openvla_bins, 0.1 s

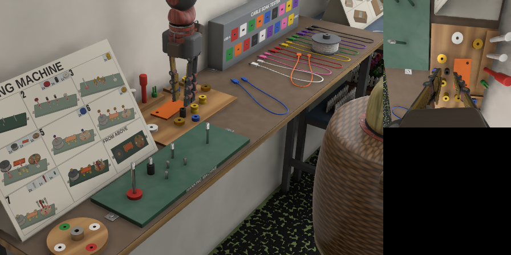R -25 -87 1509, 0 86 50, -87 -25 43, 29. Base. Camera 761, 0 -86 -51

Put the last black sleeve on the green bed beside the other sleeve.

128 134 132 128 128 128 57 128 128 128
